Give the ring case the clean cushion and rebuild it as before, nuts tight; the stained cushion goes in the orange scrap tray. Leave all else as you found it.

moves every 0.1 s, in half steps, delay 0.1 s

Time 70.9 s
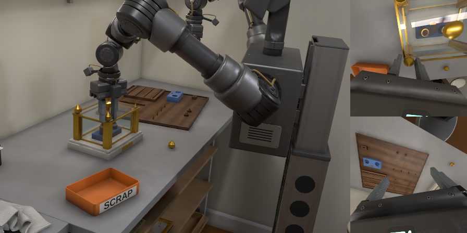C519 R519581664500600500523500403110e570508703 L452616560500600500577500564033e479522508

L500500500500610500500
L500500500498610500500e498504500
L500498500500610500500
L500500500500610500500e500502498
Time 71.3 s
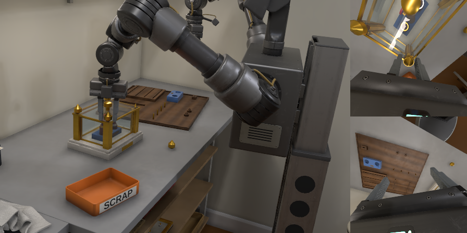C519 R519581664500600500523500403110e569508703 L452616560500600500599500487033e479522508

L500500498500610500500e500500500
L502500500500610500500
L500500500500602500500
L500500500500566500500
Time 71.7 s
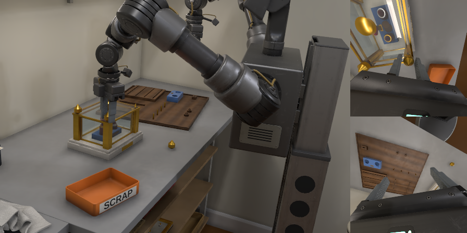C519 R519581664500600500523500403110e570508703 L452616560500600500558500419033e480522508

hold
hold
hold
L502500500500494500487
